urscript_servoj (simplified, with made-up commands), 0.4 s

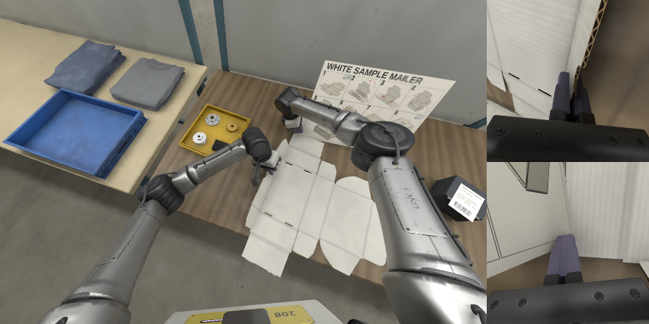R joints 78 22 -101 56 73 -96 -35, 630 -281 38, -18 -47 -87, -94 33 2, 0. L joints 52 4 -67 86 70 -85 40, 444 -129 52, -21 -40 -89, 46 76 -45, 3. Torso joints 338. Base. Head -4 66. Camera 220 -5 644, 41 -3 -91, -7 -100 0
right: servoj([1.3580, 0.3885, -1.7633, 0.9702, 1.2724, -1.6763, -0.6037])
right: rq_move(255)
left: servoj([0.9061, 0.0738, -1.1723, 1.5021, 1.2146, -1.4749, 0.6957])
left: rq_move(248)
set_torso([0.338])
set_base([0.000, 0.000, 0.0000])
set_head([-0.0709, 1.1519])

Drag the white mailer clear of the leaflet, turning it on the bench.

right: servoj([1.3536, 0.3946, -1.7692, 0.9637, 1.2542, -1.6527, -0.6097])
left: servoj([0.8445, 0.1135, -1.1147, 1.5048, 1.3063, -1.4303, 0.6003])
left: rq_move(255)
set_base([0.000, 0.000, 0.0004])
